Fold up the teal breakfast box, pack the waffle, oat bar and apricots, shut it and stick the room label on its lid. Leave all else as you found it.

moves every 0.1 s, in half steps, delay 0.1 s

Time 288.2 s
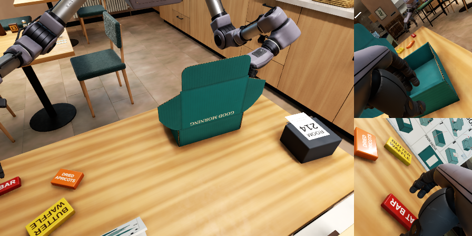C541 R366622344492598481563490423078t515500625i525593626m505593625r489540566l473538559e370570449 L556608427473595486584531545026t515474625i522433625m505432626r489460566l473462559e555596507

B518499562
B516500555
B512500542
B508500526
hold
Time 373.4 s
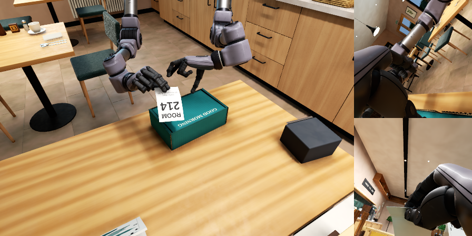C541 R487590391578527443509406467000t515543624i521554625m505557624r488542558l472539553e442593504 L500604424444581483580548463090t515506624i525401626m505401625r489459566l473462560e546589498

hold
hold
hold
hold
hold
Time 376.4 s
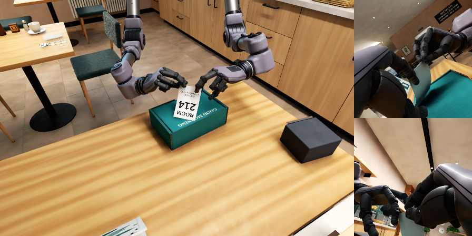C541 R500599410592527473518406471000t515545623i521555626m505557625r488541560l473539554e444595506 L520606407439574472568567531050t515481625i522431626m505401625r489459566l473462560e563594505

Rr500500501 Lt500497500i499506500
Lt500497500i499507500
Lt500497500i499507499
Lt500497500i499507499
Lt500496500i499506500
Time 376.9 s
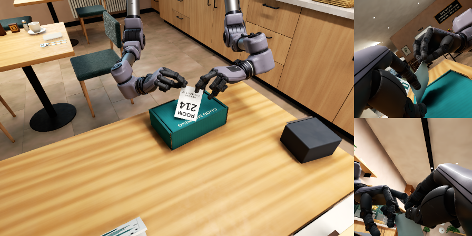C541 R500599410592527473518406471000t515545624i521555626m505557625r488541561l473539554e444595506 L520606407439574472568567531041t515477625i521441626m505401625r489459566l473462560e563594505

Li500505500
Lt500496500i500505500
Lt500496500
Lt500496500
Lt500496500
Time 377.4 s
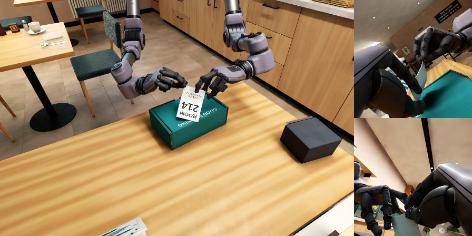C541 R500599410592527473518406471000t515545624i521555626m505557625r488541561l473539554e444595506 L520606407439574472568567531032t515472625i521449626m505401625r489459566l473462560e563594505

Rt501503499i500496499 Lt500496500
Rt501504499r500500499 Lt500496500
Ri500495498m500499499r500500498l500500499 Lt500496500
Rt501505498r500501498 Lt500496500
Rt501506498i500494498m500498499r500501498l500501498 Lt500496500
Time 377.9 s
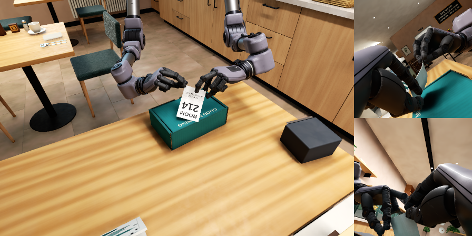C541 R500599410592527473518406471000t515546623i521555626m505556624r488541560l473539554e444595506 L520606407439574472568567531025t515466625i521450625m505401625r489459566l473462560e563594505

Rt501501500i500497499m500501501 Lt500496500
Rt501501500r500499500l500500501 Lt500496500
Rm500501500r500499501 Lt500495500
Rr500499502 Lt500497499m500502500
Lt500492497i500505498m500506500r500500499l500500499
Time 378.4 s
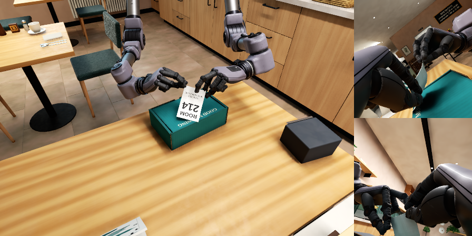C541 R500599410592527473518406471000t514545624i521555626m505557625r488541558l472539554e444595506 L520606407439574472568567531021t515461625i521449626m505401625r489459566l473462560e563594505

Lt501490496m500507500r500500497l500500497
Rl500499501 Lt500496499i500503499m500502501
Lt501497499r500500497l500500498
Lm500499500r500500497l500500498
hold
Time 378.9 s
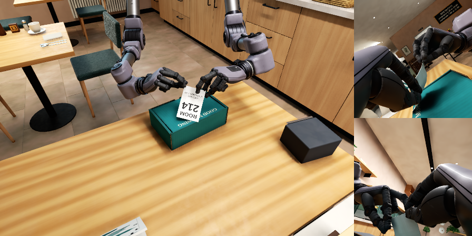C541 R500599410592527473518406471000t514545624i521555626m505557624r488541560l473538555e444595506 L520606407439574472568567531016t514458624i521448626m505406626r489459563l473462557e563594505

Rr500500501 Ll500499498
hold
Lr500499500
hold
Rt501501499
hold
Ri500497499
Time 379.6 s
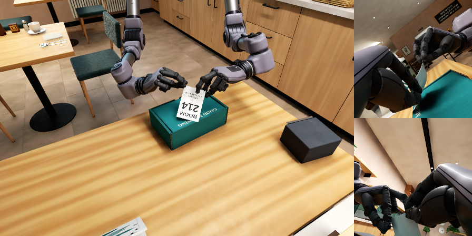C541 R500599410592527473518406471000t514545623i521555626m505557624r488541561l473538555e444595506 L520606407439574472568567531016t515458624i521448626m505406625r488459561l473461554e563594505

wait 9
Li500503499
Rt501502500
Ri500497499
hold
hold
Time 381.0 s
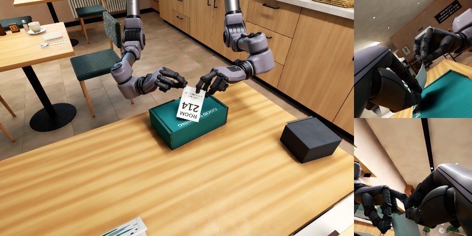C541 R500599410592527473518406471000t514545624i521555626m505557624r488541561l473538555e444595506 L520606407439574472568567531016t515458624i521448626m505406625r488459561l473461554e563594505

Rt501502499
hold
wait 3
R500494500 L500494500
R500484500 L500484500
R500478500 L500478500
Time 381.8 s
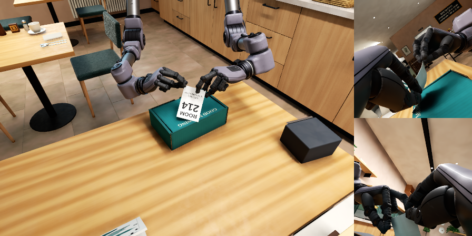C541 R500598410592527473518406471000t514545623i521555626m505557624r488541561l473538555e444595506 L520606407439574472567567531016t515458624i521448626m505406625r488459561l473461554e563594505

R500476500 L500476500
R500476500 L500476500
R500478500 L500478500
R500484500 L500484500
hold
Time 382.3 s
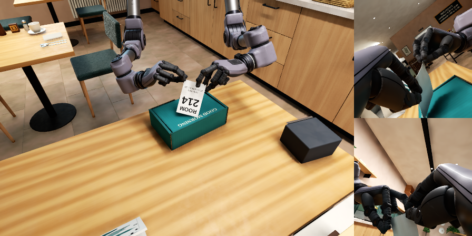C541 R500592410592527473518406471000t514545623i521555626m505557624r488541561l473538555e445596507 L520599407439574472568567531016t515458624i521448626m505406625r488459561l473461554e563594504

hold
hold
hold
hold
hold
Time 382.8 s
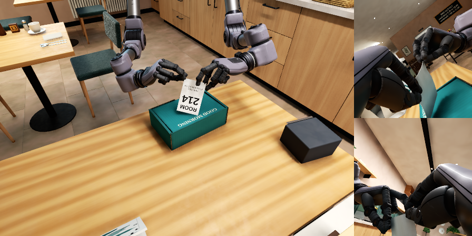C541 R500591410592527473518406471000t514545623i521555626m505557624r488541561l473538555e445596508 L520599407439574472568567531016t515458624i521448626m505406625r488459561l473461554e563593504

L502500499
hold
Lt500497499
hold
hold
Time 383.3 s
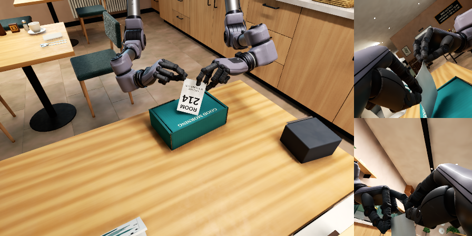C541 R500591410592527473518406471000t514545623i521555626m505557624r488541561l473538555e445596508 L521599406439574472568567531016t515459624i521448626m505406625r488459561l473461554e563593504

Lt501497499
hold
hold
hold
Ri500498499
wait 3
L504498499
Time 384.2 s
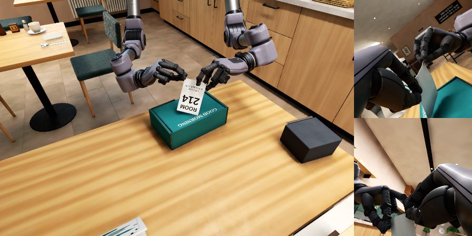C541 R500591410592527473518406471000t514545623i521555625m505557624r488541561l473538555e445596508 L521599406439574472568567531016t514459624i521448626m505406625r488459561l473461554e563593504

Ri500497499 L514498498
L520498496
L522498498
L524498497
L522498496
